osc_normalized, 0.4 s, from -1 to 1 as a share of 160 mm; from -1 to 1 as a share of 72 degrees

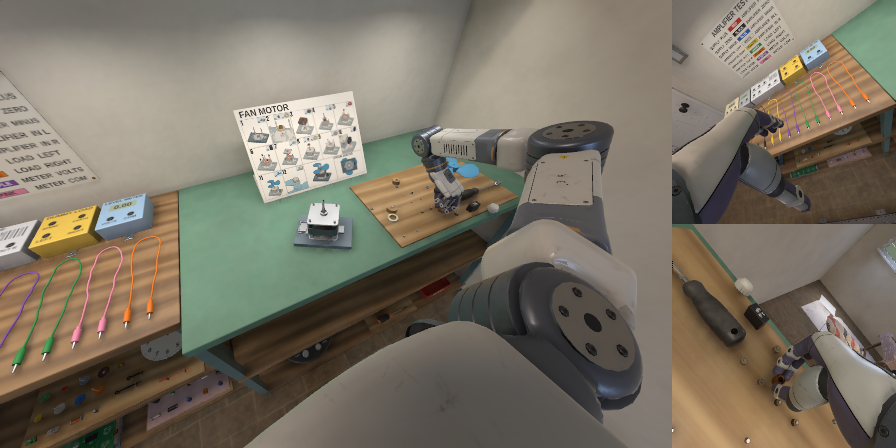R 355 -656 27, 0 1 -100, -99 -16 0, 8, tips 15 34 124, 24 58 125, 6 57 126, -10 40 60, -20 39 54. L 380 400 304, 0 0 -100, -100 0 0, 96, tips 15 12 123, 21 -106 124, 4 -106 125, -13 -107 122, -28 -104 102. Base. Camera 115 -47 531, 55 -40 -73, -59 -81 0

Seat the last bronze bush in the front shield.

[0.000, 0.001, 0.027, 0.000, 0.000, 0.003, 1.00, -0.003, -0.006, 0.000, 0.000, 0.008, 0.003, 0.001, 0.007, 0.001, 0.001, 0.005, -0.006, -0.004, 0.003, -0.009, 0.000, 0.000, 0.000, 0.000, 0.000, 0.000, -1.00, 0.000, 0.000, 0.000, 0.000, 0.000, 0.000, 0.000, 0.000, 0.000, 0.000, 0.000, 0.000, 0.000, 0.000, 0.000, 0.000, 0.000, 0.000]
